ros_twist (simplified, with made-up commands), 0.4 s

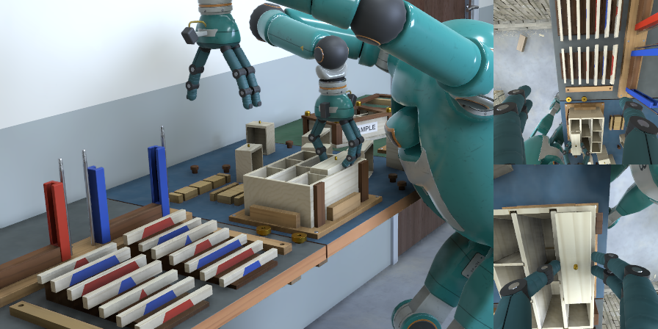R 305 -6 122, -3 -1 -100, -71 71 1, 44, tips 0 -31 145, 12 30 146, -12 30 146. L 583 247 328, -1 0 -100, 63 -77 -1, 126, tips 0 75 145, 12 -74 147, -12 -74 147. Base. Camera 753 1672 598, -14 -95 -27, -99 16 -5

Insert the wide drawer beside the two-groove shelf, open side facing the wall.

right_twist: {linear: {x: 0.017, y: -0.051, z: 0.040}, angular: {x: -0.01, y: -0.02, z: -0.20}}
right_gripper: {position: 0.080}
right_thumb: {thumb_x: 0.000, thumb_y: -0.051, thumb_z: 0.001}
right_index: {index_x: 0.000, index_y: 0.048, index_z: 0.000}
right_middle: {middle_x: 0.000, middle_y: 0.048, middle_z: 0.000}
left_twist: {linear: {x: 0.000, y: 0.000, z: 0.000}, angular: {x: 0.00, y: 0.00, z: 0.00}}
left_gripper: {position: 0.126}
left_thumb: {thumb_x: 0.000, thumb_y: 0.000, thumb_z: 0.000}
left_index: {index_x: 0.000, index_y: 0.000, index_z: 0.000}
left_middle: {middle_x: 0.000, middle_y: 0.000, middle_z: 0.000}
cmd_vel: {linear: {x: 0.000, y: 0.000}, angular: {z: 0.000}}
